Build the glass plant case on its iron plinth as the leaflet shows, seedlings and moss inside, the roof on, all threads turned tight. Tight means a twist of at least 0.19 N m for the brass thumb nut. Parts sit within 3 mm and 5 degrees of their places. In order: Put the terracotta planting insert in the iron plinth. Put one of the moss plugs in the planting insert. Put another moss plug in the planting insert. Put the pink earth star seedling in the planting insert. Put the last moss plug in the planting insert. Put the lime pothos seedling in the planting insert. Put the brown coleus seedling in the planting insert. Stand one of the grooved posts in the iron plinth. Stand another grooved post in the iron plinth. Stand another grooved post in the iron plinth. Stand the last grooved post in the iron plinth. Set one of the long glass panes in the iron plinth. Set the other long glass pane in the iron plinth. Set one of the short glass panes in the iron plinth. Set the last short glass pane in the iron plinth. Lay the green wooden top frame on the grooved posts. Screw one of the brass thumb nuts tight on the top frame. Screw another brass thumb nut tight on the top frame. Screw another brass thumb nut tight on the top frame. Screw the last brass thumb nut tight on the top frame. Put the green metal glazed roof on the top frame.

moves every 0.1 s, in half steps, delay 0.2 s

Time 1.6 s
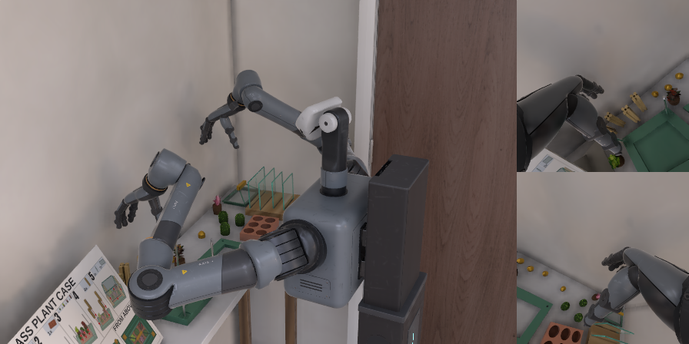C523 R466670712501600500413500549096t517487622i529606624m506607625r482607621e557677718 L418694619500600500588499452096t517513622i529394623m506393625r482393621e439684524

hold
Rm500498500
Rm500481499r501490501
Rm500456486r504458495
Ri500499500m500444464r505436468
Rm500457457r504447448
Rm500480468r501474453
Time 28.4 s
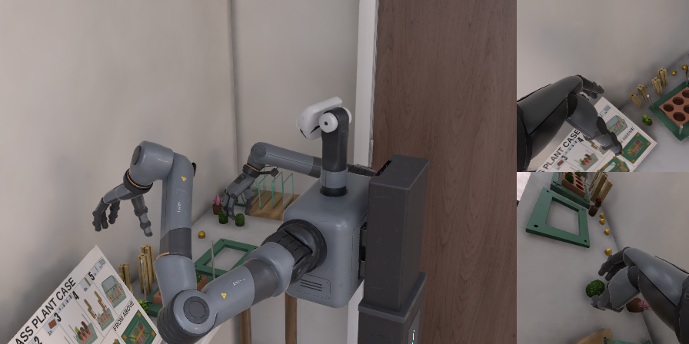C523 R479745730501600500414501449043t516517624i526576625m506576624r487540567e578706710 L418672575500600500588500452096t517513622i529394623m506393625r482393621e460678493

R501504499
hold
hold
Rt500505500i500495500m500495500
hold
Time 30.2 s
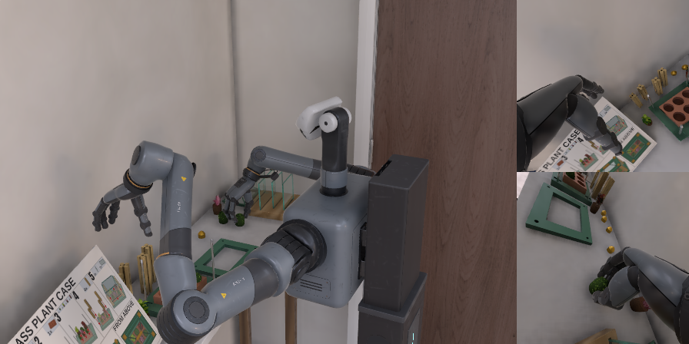C523 R479746730501600500414501449027t517526623i526569625m506568624r487540562e578707710 L418672574500600500588500452096t517513622i529394623m506393625r482393621e460678493

R499492496r500500497
R496478490
R492464473500498500500
R483456448r500501498
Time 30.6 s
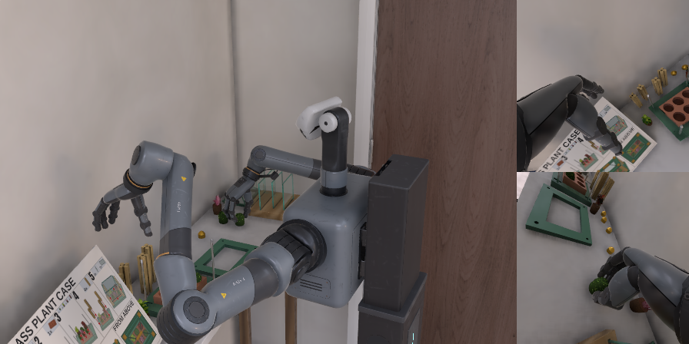C523 R479744729500600500414501449027t517525623i526569624m506568624r487541559e578706710 L418672575500600500588500452096t517513622i529394623m506393625r482393621e460678493

R475456423500498500500
R470460406500496500500
R468464398500494500500r500502499
R467466393
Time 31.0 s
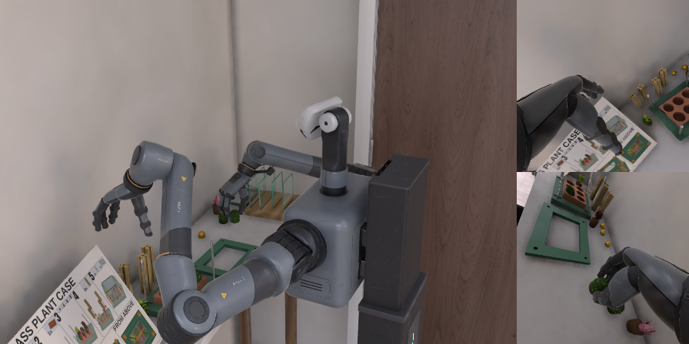C523 R473735714501600501415501447027t517525623i526569624m506568624r487541557e577705711 L418672574500600500588500452096t517513622i529394623m506393625r482393621e460678493

R467466393499496501500
R468464395499496501500
R468464395500496500500
R467466393500494500500
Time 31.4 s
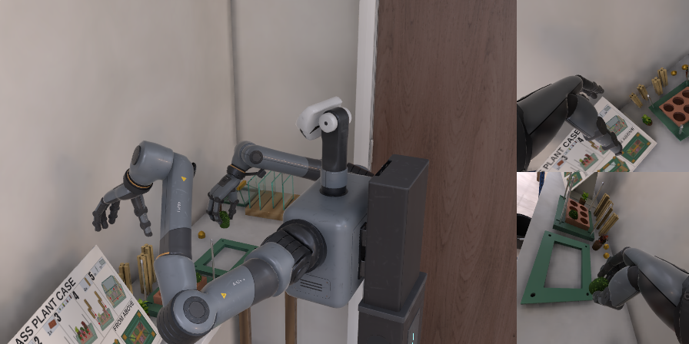C523 R466727690501600501417501444027t517525623i526569624m506568624r486543556e569705712 L418672574500600500588500452096t517513622i529394623m506393625r482393621e460678493

R467466393499494501500
R468464395499496501500
R468466395499496501500
R466468396499496501500
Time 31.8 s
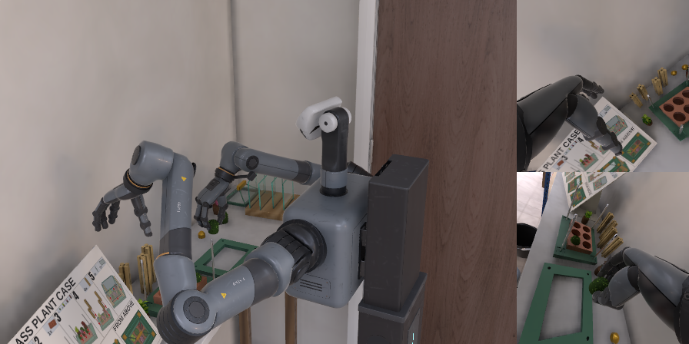C523 R458720667501600501419501441027t517525623i526569624m506568624r486543556e553706712 L418672574500600500588500452096t517513622i529394623m506393625r482393621e460678493

R465472395500496500500
R465480392500496500500
R467494393499496501500
R468510395499496501500
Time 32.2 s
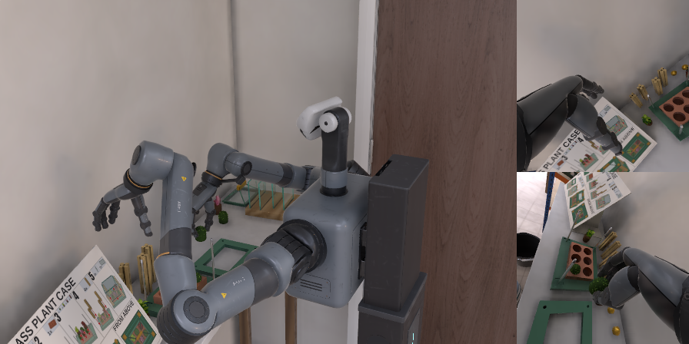C523 R450714643501600501421502439027t517525623i526569624m506568624r486543556e532704707 L418672574500600500588500452096t517513622i529394623m506393625r482393621e460678493

R469530399499496501500
R469550405499496501500
R472560415499496501500
R476562428499496501500
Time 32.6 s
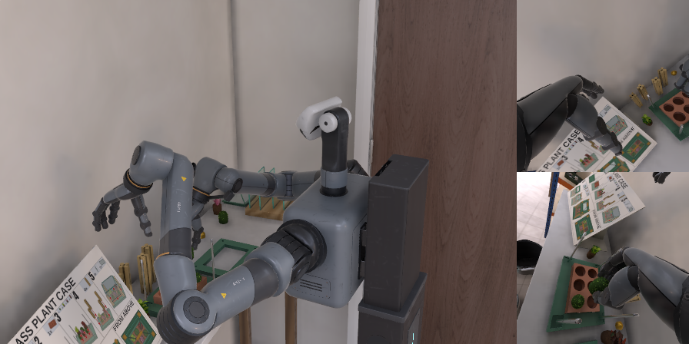C523 R443720621501600501423502437027t517525623i526569624m506568624r486543556e517706697 L418672574500600500588500452096t517513622i529394623m506393625r482393621e460678493

R482556447
R490544471
R497528487
R499512496
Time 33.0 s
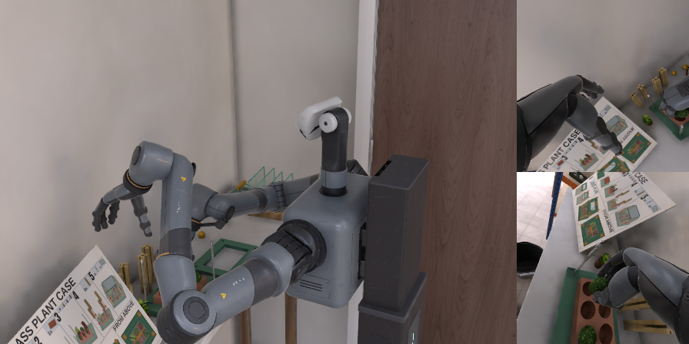C523 R439732608501600501424502435027t517525623i526569624m506568624r486543556e512710690 L418672574500600500588500452096t517513622i529394623m506393625r482393621e460678493

R500504500
hold
hold
R501506501t500507499
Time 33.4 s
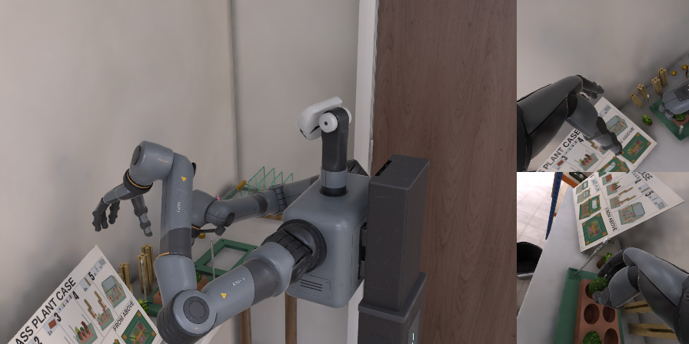C523 R439733608501600501424501435027t517525623i526569624m506568624r486543556e512711689 L418672574500600500588500452096t517513622i529394623m506393625r482393621e460678493

R501516501
R500524503
R500528503
R500524500
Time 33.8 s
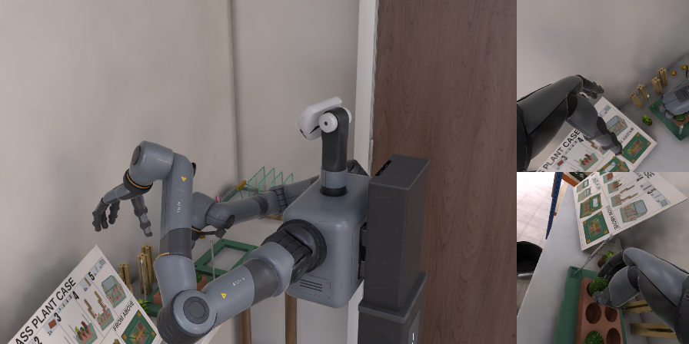C523 R439737608501600501424501435027t516525624i526569624m506568624r486543556e514713689 L418672574500600500588500452096t517513622i529394623m506393625r482393621e460678493

R501516499
hold
R500502500
hold
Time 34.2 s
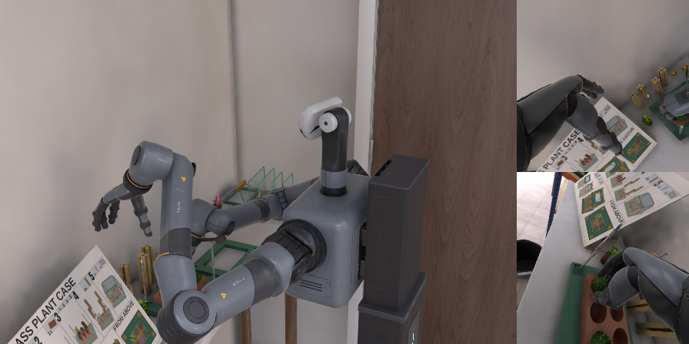C523 R439740608501600501424501435027t516525624i525569624m506568624r486543556e515714689 L418672574500600500588500452096t517513622i529394623m506393625r482393621e460678493

hold
Rt500504499i500498500m500498499
R500500500t499500500i500499500m500499500
Rt500499500i500501500m500501500
R500496500t500498500i500502500m500502500
R501482501t500498500i500503500m500503500
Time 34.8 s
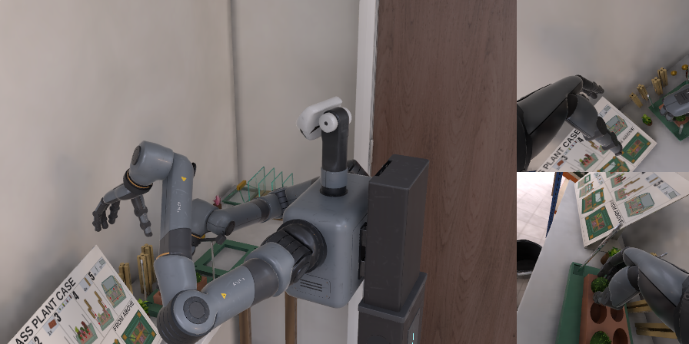C523 R439740608501600501424501435029t516524624i526569624m506569625r486543556e514714689 L418672574500600500588500452096t517513622i529394623m506393625r482393621e460678493

R501462501t500497500i500503500m500503500
R500434500t501497500r500499503
R500410500r500499505
R502400506500502500500m500501500r500499505
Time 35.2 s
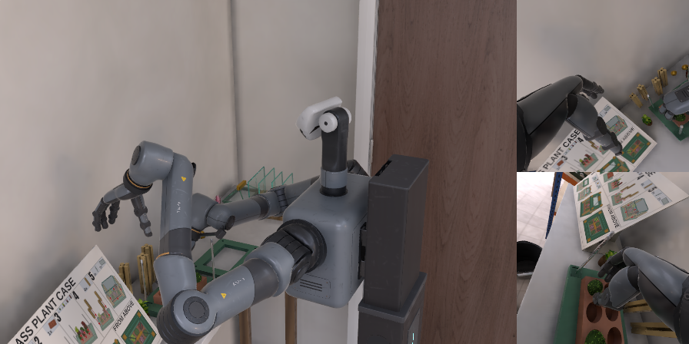C523 R439732609501600501424501435035t516522624i526572624m506572625r486543556e512711690 L418672574500600500588500452096t517513622i529394623m506393625r482393621e460678493

R503400516500506500500r500499505
R505418541500516500500r500499505
R509438567500526500500r500499505
R512458591500536500500
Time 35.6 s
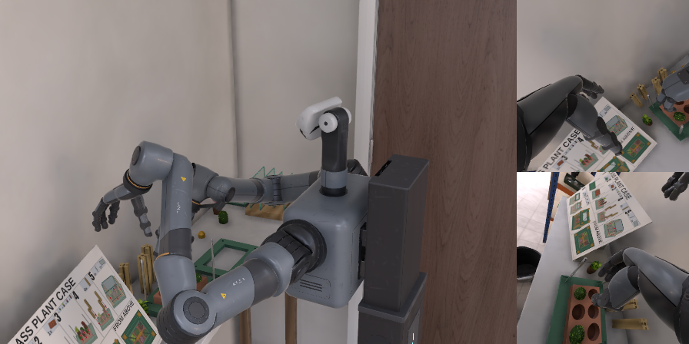C523 R439711613500600500420500440036t517520624i526573624m506573625r487541563e509702691 L418672574500600500588500452096t517513622i529394623m506393625r482393621e460678493

R513472608500542500500r500499502
R513482614501544499500
R513486614500546497500
R513494614500546500500
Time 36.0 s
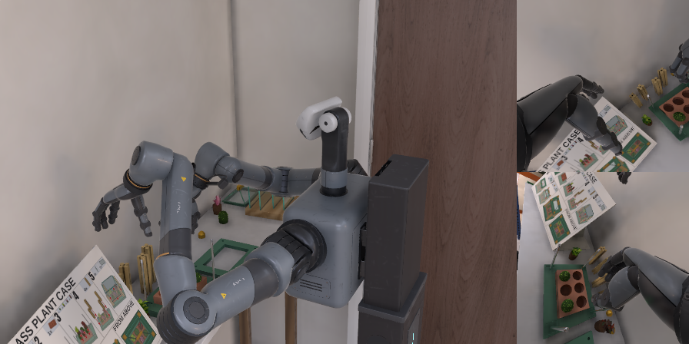C523 R443704638500600500404500470036t517520624i526573624m506573625r487540567e519701701 L418672575500600500588500452096t517513622i529394623m506393625r482393621e460678493

R513504614500544500500
R513514614501544499500
R513520614501544499500
R513522611500544500500
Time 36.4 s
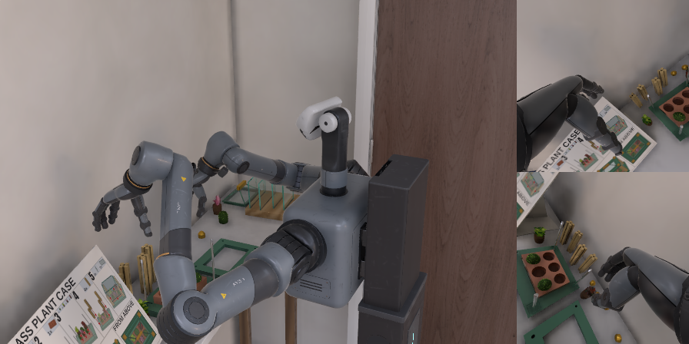C523 R446704660500600500400500500036t517520624i526573624m506573625r487540567e533701709 L418672574500600500588500452096t517513622i529394623m506393625r482393621e460678493

R513522611500546500500
R512522613501546499500
R512524613501544499500
R513524611501544499500
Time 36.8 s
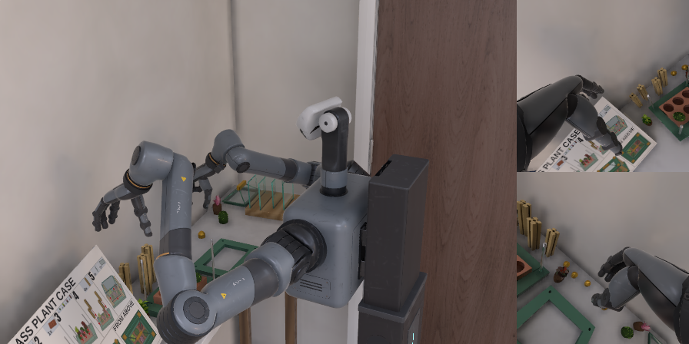C523 R449709685500600499406501534036t517520624i526573624m506573625r487540567e545702712 L418672574500600500588500452096t517513622i529394623m506393625r482393621e460678493

R515524613501544501500
R515524613501544501500
R513524611501544499500
R512522613501544499500
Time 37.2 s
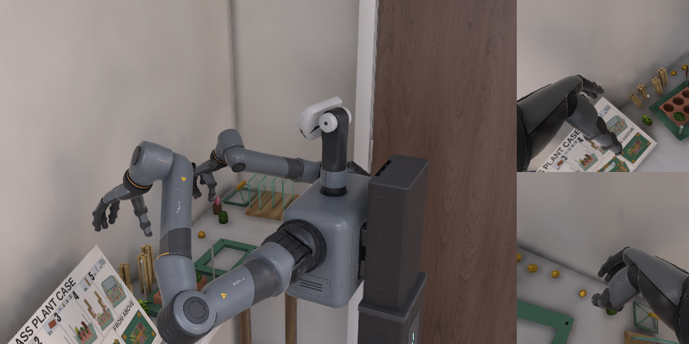C523 R452714710500600499423500563036t517520624i526573624m506573625r487540567e553703713 L418672574500600500588500452096t517513622i529394623m506393625r482393621e460678493

R510522614500544500500e505492503
R512524613501544501500e500492503
R512524610503544500500
R508526597503538500500
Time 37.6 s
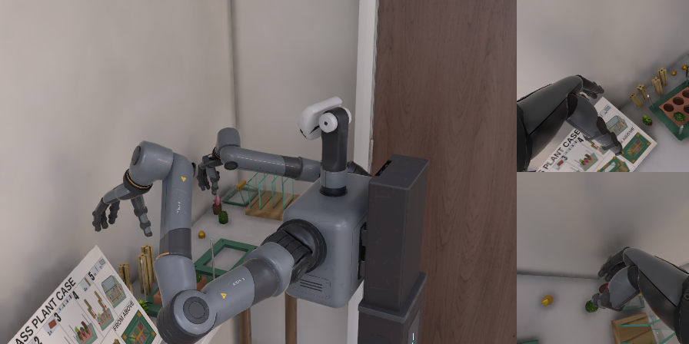C523 R455719735500600499448501585036t517520624i526573624m506573625r487540567e554701714 L418672574500600500588500452096t517513622i529394623m506393625r482393621e460678493

R505530581501532501500
R503530551501522501500
R501526526500512500500
R499516508
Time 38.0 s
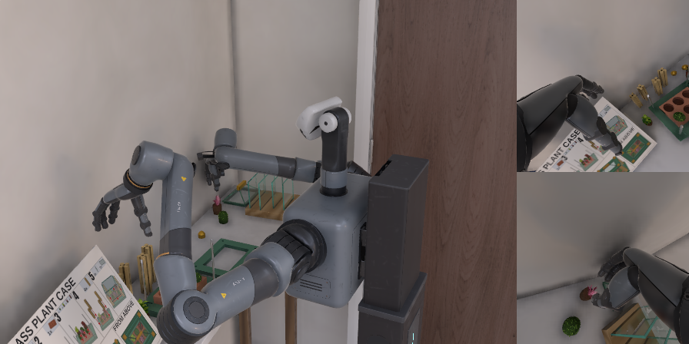C523 R457726753500600500470500596036t517520624i526573624m506573625r487540567e551702713 L418672575500600500588500452096t517513622i529394623m506393625r482393621e460678493

hold
hold
hold
R503510497t500497500i500503500m500503500
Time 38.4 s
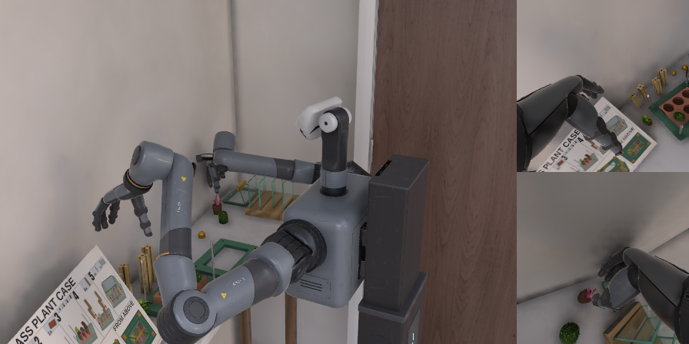C523 R457728754500600500472500596036t517520624i526573624m506573625r487540567e551703713 L418672574500600500588500452096t517513622i529394623m506393625r482393621e460678493

R507524496501500499500t500496500i500505500m500504500
R506538498t500496500m500504500
R503548497
R501554499
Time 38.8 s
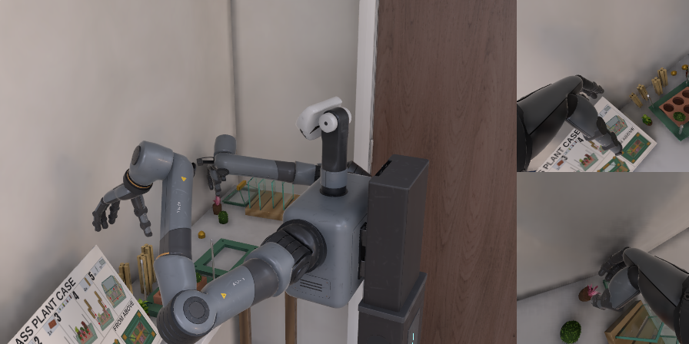C523 R458734753501600500472500596044t517517624i526577625m506577625r487540567e552705712 L418672574500600500588500452096t517513622i529394623m506393625r482393621e460678493

R500552500e507512496
R500540500
R500524500
R501514499
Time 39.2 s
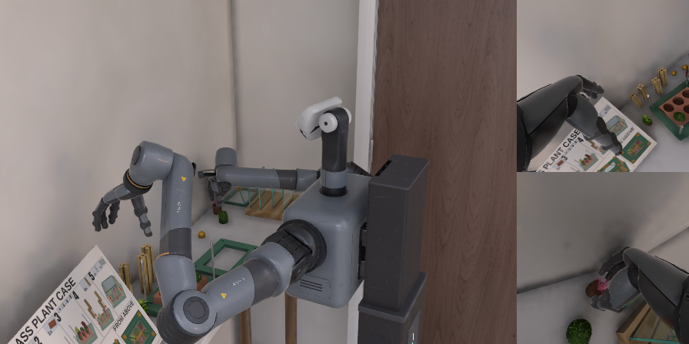C523 R458744754501600500472500596045t517516624i526578625m506578625r487540567e554708711 L418672575500600500588500452096t517513622i529394623m506393625r482393621e460678493

hold
R500500500
hold
Rt500504500i500498500m500497500
Rt500507500i500495500m500495500
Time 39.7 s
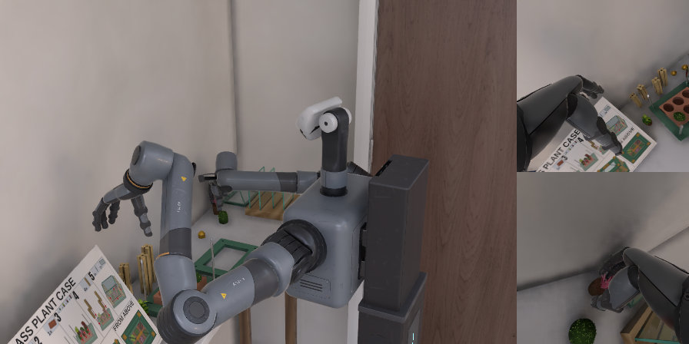C523 R458745753500600500472500596044t517517624i526577625m506577625r487540567e554708711 L418672574500600500588500452096t517513622i529394623m506393625r482393621e460678493

Rt500506500m500495500
Rt500505500i500495500m500495500
Rt500504500i500496500m500495500
Rt500504500i500496500m500495500
Rt500504500i500496500m500495500
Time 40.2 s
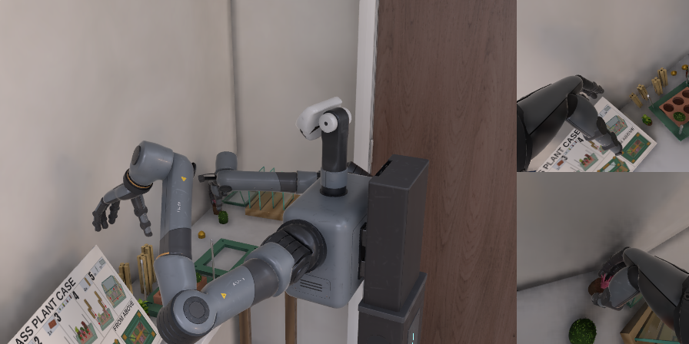C523 R458745753500600500472500596033t517523624i526572625m506571625r487540567e554708711 L418672574500600500588500452096t517513622i529394623m506393625r482393621e460678493

Rt500499500i500496500m500499500
Rt500503499i500499500m500499499
Rt501507498i500499499m500497498r500500498
Rt501509498m500497499r500500497
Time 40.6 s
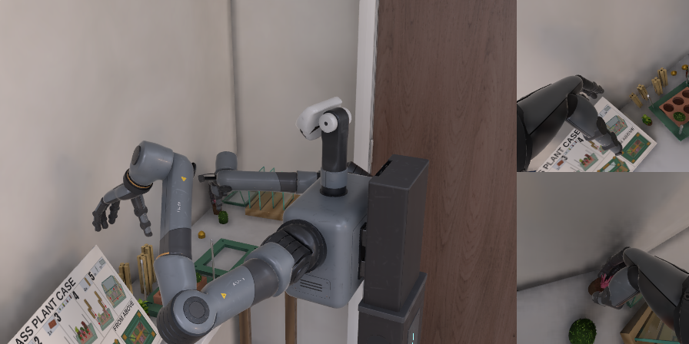C523 R458745753500600500472500596029t516524624i525569625m506568625r487540567e554708711 L418672574500600500588500452096t517513622i529394623m506393625r482393621e460678493

Rt501506499
Rt500505499i500497500r500500497
Rr500500497
hold
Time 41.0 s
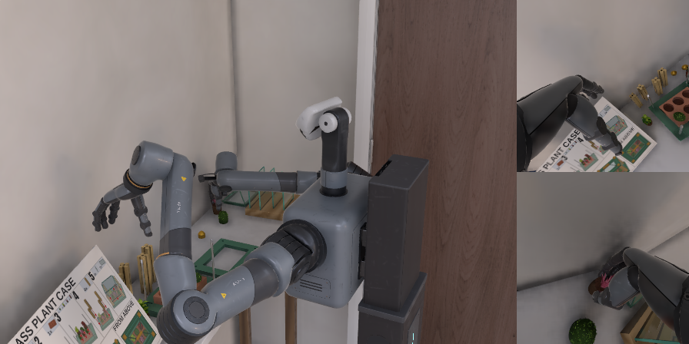C523 R458745753500600500472500596027t517526623i526570624m506569625r487540564e554708711 L418672574500600500588500452096t517513622i529394623m506393625r482393621e460678493

R500496500r500500497
R500482494t500506499r500501498
R500462484500496500500r500501498
R497444463500490500500m500496499
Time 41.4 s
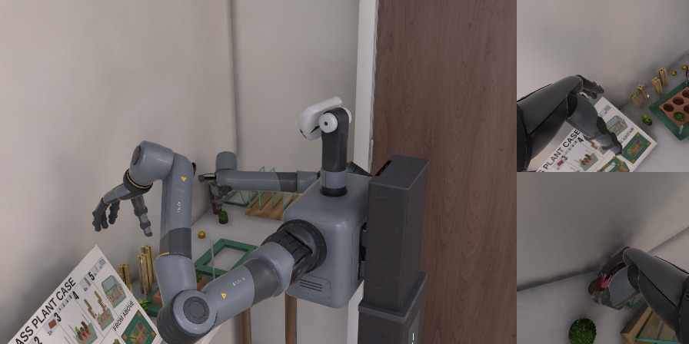C523 R458743753501600500472500596027t517526623i526569625m506568625r487540560e554708711 L418672575500600500588500452096t517513622i529394623m506393625r482393621e460678493

R494434442500486500500r500501498
R491436417500480500500t501507499i500497499
R490448399500476500500
R491460390500474500500i500496499r500501499e496494501
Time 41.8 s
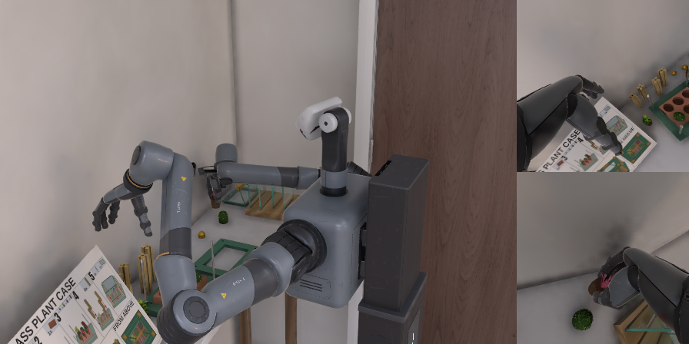C523 R457732744500600501464499593027t516526623i526569625m506568625r487542558e555706712 L418672575500600500588500452096t517513622i529394623m506393625r482393621e460678493

R490468386499472499500r500501499
R488470385499472499500
R487470383499472499500
R487472383500472500500
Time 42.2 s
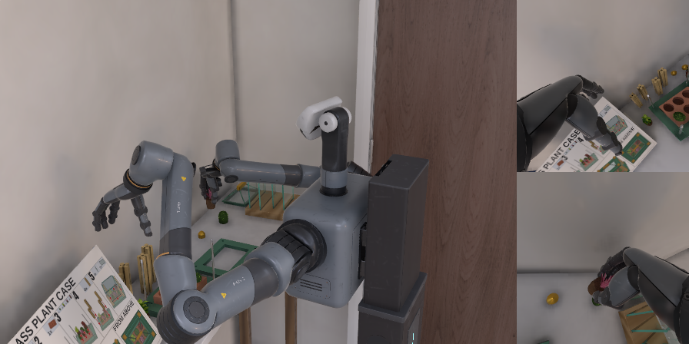C523 R455724719500600501446499584027t517526624i526569624m506568625r486543557e553706712 L418672574500600500588500452096t517513622i529394623m506393625r482393621e460678493

R488472385500472500500
R490470386499472499500e452496492
R488470387499472499500
R487470386499472499500e443486490
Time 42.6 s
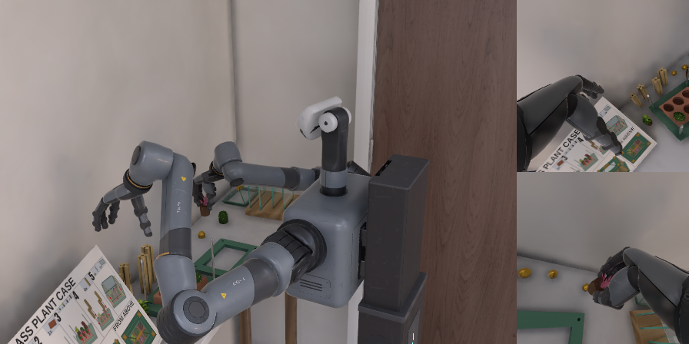C523 R452717694500600502430499571027t517526624i526569624m506568625r486543557e544706710 L418672574500600500588500452096t517513622i529394623m506393625r482393621e460678493

R488472385499472499500e442470492
R488470385500472500500e442452495
R490472386499474501500e438448488
R490478386497474500500e440450484
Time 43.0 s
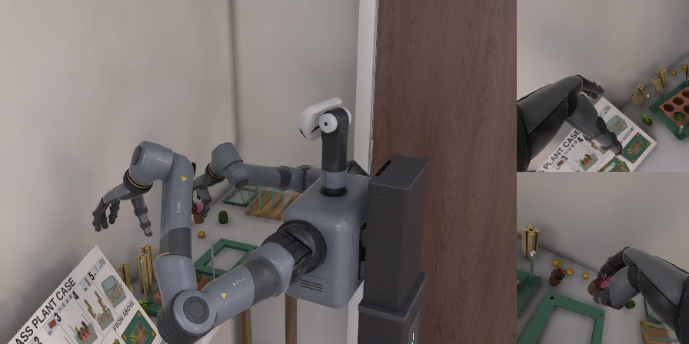C523 R449711669500600502416499555027t517526624i526569624m506568625r486543557e531700708 L418672574500600500588500452096t517513622i529394623m506393625r482393621e460678493

R490488389499472499500e439466474
R488510393499474499500e443490465
R489534397497476500500
R491558409499478501500
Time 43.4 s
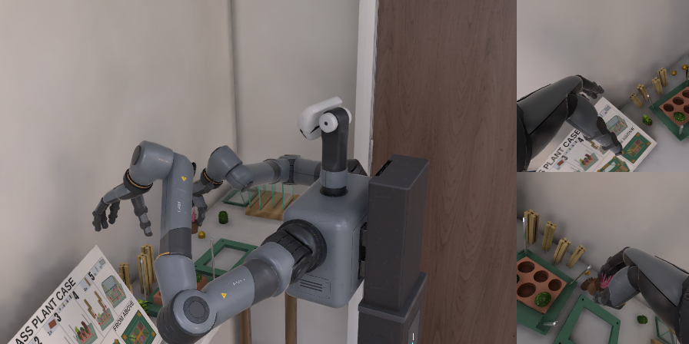C523 R446708641501600502406500535027t517526624i526569624m506568625r486543557e517693702 L418672574500600500588500452096t517513622i529394623m506393625r482393621e460678493

R492574419499480501500
R494578433499482501500
R495574449499486501500
R498558470
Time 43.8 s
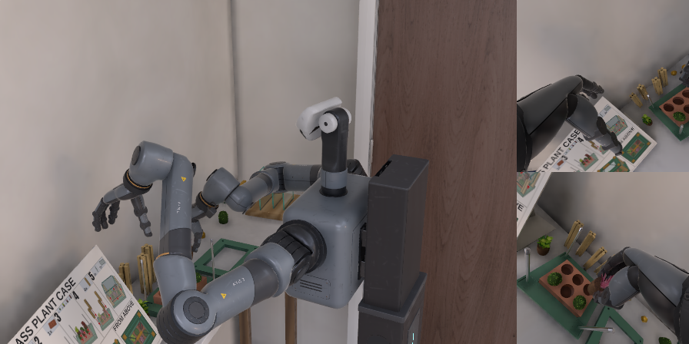C523 R444723623500600502402500520027t517526624i526569624m506568625r486543557e510698695 L418672574500600500588500452096t517513622i529394623m506393625r482393621e460678493

R499540487499498501500
R500520497
hold
hold
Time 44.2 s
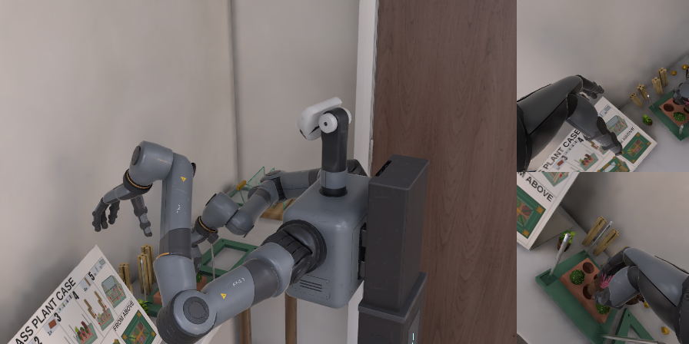C523 R443732618500600501401499517027t517526624i526569624m506568625r486543557e510703693 L418672574500600500588500452096t517513622i529394623m506393625r482393621e460678493

hold
R501504501
R503510503
R504518502
R503524500
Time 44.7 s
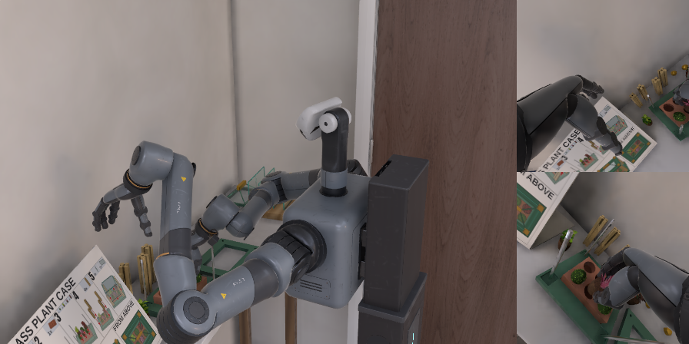C523 R444733619499600501401499517027t517526624i526569624m506568625r486543557e511703693 L418672574500600500588500452096t517513622i529394623m506393625r482393621e460678493

R500524500
R500522500
R500518500e501498501
R500510500e501498501
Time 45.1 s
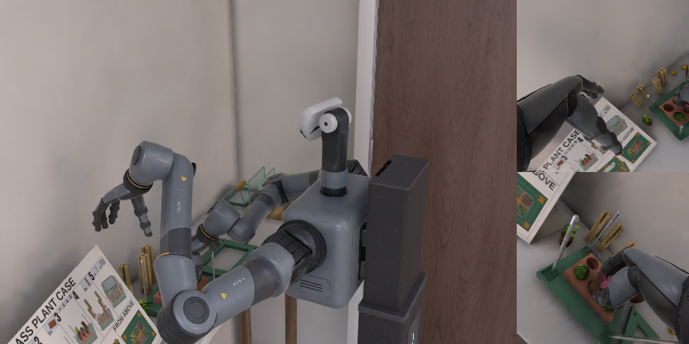C523 R444738619499600501401499517027t517526624i526569624m506568625r486543557e512705693 L418672574500600500588500452096t517513622i529394623m506393625r482393621e460678493

R500504500
hold
hold
hold
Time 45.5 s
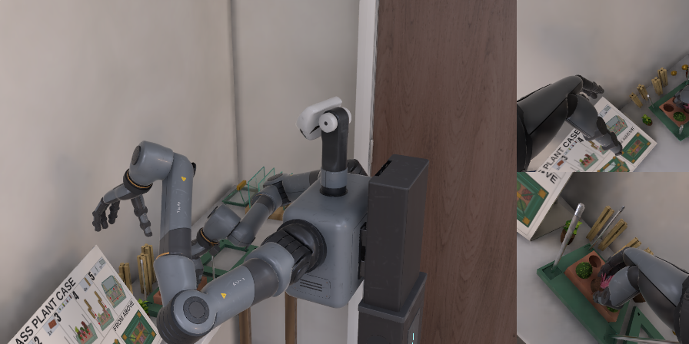C523 R444740619499600501401499517027t517526624i526569624m506568625r486543557e512705693 L418672574500600500588500452096t517513622i529394623m506393625r482393621e460678493

Rt500504499i500498499m500498499
Rt500501500i500499500m500499500
Rt500499500i500501500m500501500
Rt500498500i500502500m500502500
Rt500498500i500503500m500503500
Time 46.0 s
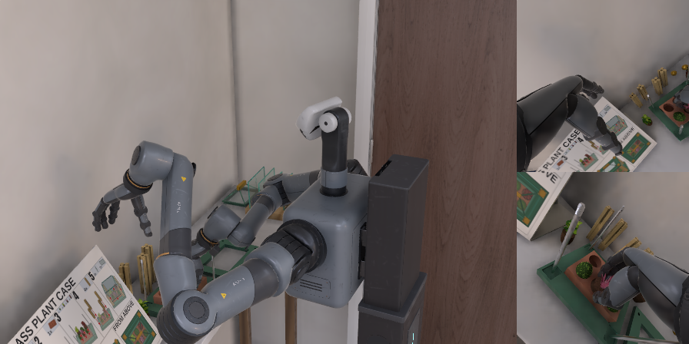C523 R444740618499600501401499517028t517525624i526570624m506568625r486543557e512705693 L418672574500600500588500452096t517513622i529394623m506393625r482393621e460678493

Rt500497500i500503500m500503500
Rt500494500i500505500m500506500r500499504
Rr500498506
Rm500504500r500498507
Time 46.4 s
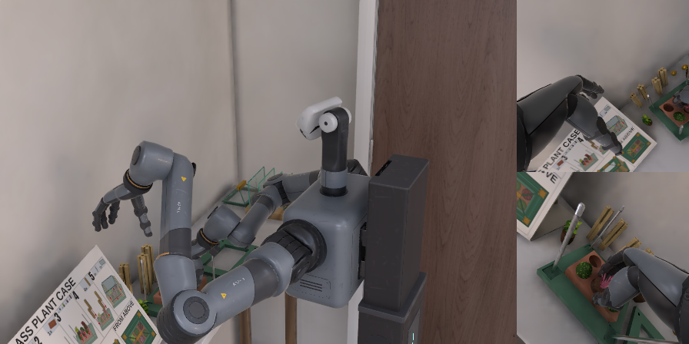C523 R444740618499600501401499517035t517521624i526574624m506572625r486543558e512705693 L418672574500600500588500452096t517513622i529394623m506393625r482393621e460678493

Rr500499505
Rr500499504
hold
hold
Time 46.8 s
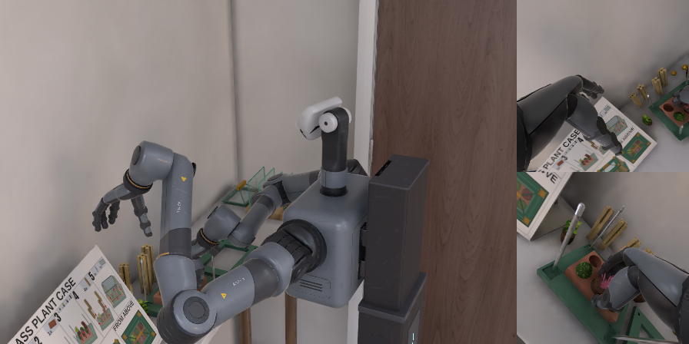C523 R444740619499600501401499517042t516518624i526576624m506576625r487540566e512705693 L418672574500600500588500452096t517513622i529394623m506393625r482393621e460678493

hold
R500490500
R500474500
R501450501
R502426506
